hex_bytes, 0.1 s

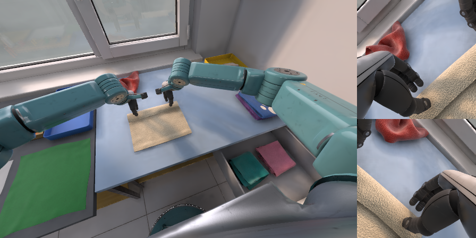R -46 460 433, 0 99 -12, -39 11 91, 24, tips 15 27 125, 21 67 126, 4 66 125. L -197 460 376, 8 99 -9, 29 -11 -95, 24, tips 16 -27 125, 21 -67 125, 4 -67 125. Base. Head -20 54. Camera 1204, 0 81 58, 100 0 0

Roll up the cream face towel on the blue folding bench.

80080483A7DF8067FFBEF8008008008008008008008008007FC7FF83682C800803BF5800800800800800800800800800800800800800800
